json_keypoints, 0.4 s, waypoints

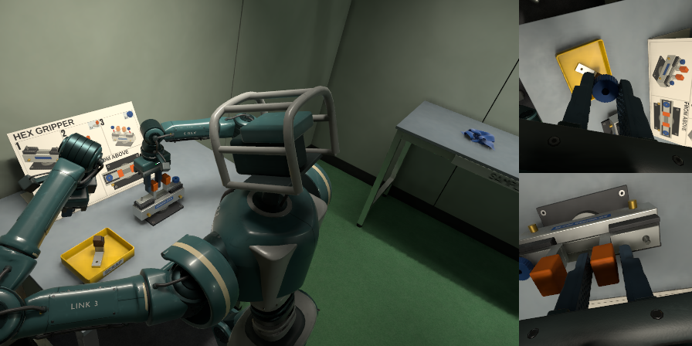R 500 -79 124, 0 0 -100, 4 100 0, 29. L 409 254 302, 42 2 -91, 81 -45 37, 25. Base. Camera -244 567 916, 39 -71 -58, -80 -57 16
{"right": {"points": [499.2, -78.5, 243.6, 498.7, -103.5, 123.7, 500.4, -54.4, 123.6]}, "left": {"points": [357.9, 251.5, 410.4, 426.7, 243.7, 309.9, 390.4, 263.9, 293.4]}, "base": [0.0, 0.0, 0.000]}

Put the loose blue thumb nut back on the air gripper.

{"right": {"points": [499.2, -78.5, 248.2, 498.5, -107.7, 128.3, 500.5, -50.3, 128.0]}, "left": {"points": [357.9, 251.4, 410.5, 423.0, 245.7, 308.3, 394.0, 261.8, 295.1]}, "base": [-0.1, 0.0, 0.000]}
